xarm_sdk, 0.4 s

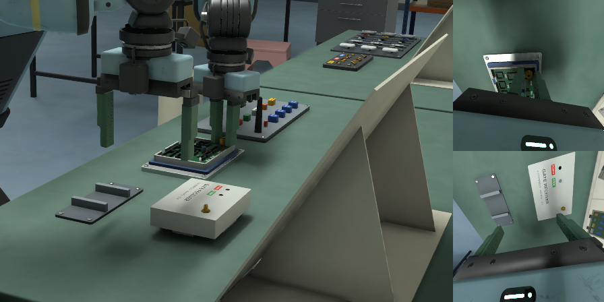R 610 -268 114, 1 0 -100, 100 5 1, 109. L 573 56 37, 1 -1 -100, 98 -22 1, 21. Base. Camera 1104 -1095 412, -39 87 -30, 90 43 5
right.set_servo_cartesian([610.0, -267.7, 114.5, 179.4, 0.0, 92.9])
right.set_gripper_position(845)
left.set_servo_cartesian([573.2, 56.5, 37.0, 179.4, 0.2, 77.4])
left.set_gripper_position(160)
base.move(0.0, 0.0, 0.0)

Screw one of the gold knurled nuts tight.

right.set_servo_cartesian([610.2, -267.7, 114.2, 179.4, 0.0, 92.9])
left.set_servo_cartesian([573.2, 56.4, 37.0, 179.6, 0.3, 105.4])
left.set_gripper_position(0)
base.move(-0.2, 0.2, 0.0)
